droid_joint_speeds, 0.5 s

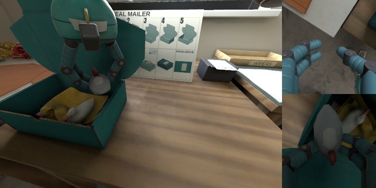R joints 86 31 -62 111 64 -94 -10, 417 38 123, 19 13 -97, -24 97 9, 37, tips 0 -27 145, 12 29 147, -12 24 146. L joints 104 112 -103 140 -102 65 -32, 333 381 135, 16 8 -98, 10 -99 -6, 26, tips 0 22 146, 12 -21 147, -12 -21 147. Torso joints 446. Base. Head -12 38. Camera 189 -18 239, 77 -16 -61, -21 -98 0

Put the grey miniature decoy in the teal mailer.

[-0.06, -0.13, -0.11, -0.27, -0.14, 0.16, -0.12, 0.83, 0.000, 0.000, 0.000, 0.000, -0.002, -0.002, 0.000, 0.002, 0.001, 0.00, 0.00, 0.00, 0.00, 0.00, 0.00, 0.00, 0.79, 0.000, 0.000, 0.000, 0.000, 0.000, 0.000, 0.000, 0.000, 0.000, 0.000, 0.000, 0.000, 0.000, 0.00, 0.00]
